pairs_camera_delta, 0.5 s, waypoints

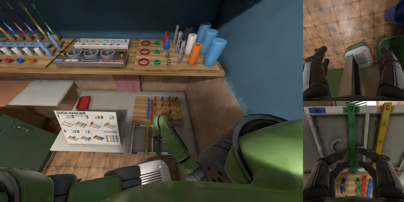R 51 265 776, -1 57 82, -100 -1 -1, 21, tips 19 -18 145, 18 18 146, -18 18 146, -18 -18 146. L -441 546 574, 0 58 82, 23 -79 56, 126, tips 18 74 147, 18 -74 147, -18 -74 147, -18 74 147. Base. Head -12 54. Camera 1657, 0 -58 -81

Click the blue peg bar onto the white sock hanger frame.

R: position x=-51 y=-156 z=+84 rotation rx=-0.3 ry=+0.8 rz=+0.0 grip=+8 thumb thumb_x=+0 thumb_y=-3 thumb_z=+1 index index_x=+0 index_y=+3 index_z=+1 middle middle_x=+0 middle_y=+4 middle_z=+1 ring ring_x=+0 ring_y=-5 ring_z=+1 | L: position x=+0 y=-1 z=+1 rotation rx=-0.1 ry=+0.0 rz=+0.0 | base forward=+0 left=+0 turn_left=+0.0
